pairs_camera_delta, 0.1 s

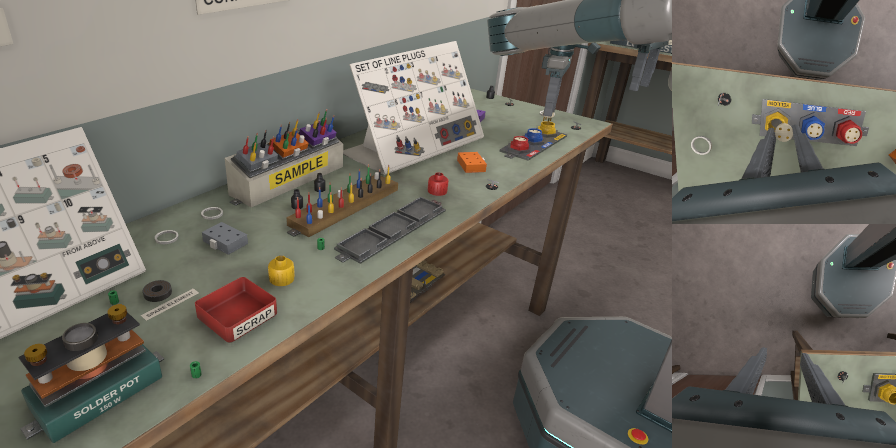R 970 -445 1761, 0 86 51, -78 32 -54, 62. L 643 -343 1663, -1 86 51, -48 44 -76, 32. Base. Camera 651, 0 -86 -52

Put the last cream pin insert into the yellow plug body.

R: position x=+0 y=+0 z=+0 | L: position x=+13 y=-5 z=+13 rotation rx=+0.4 ry=-0.7 rz=-0.4 grip=-3 | base forward=+0 left=+0 turn_left=+0.0
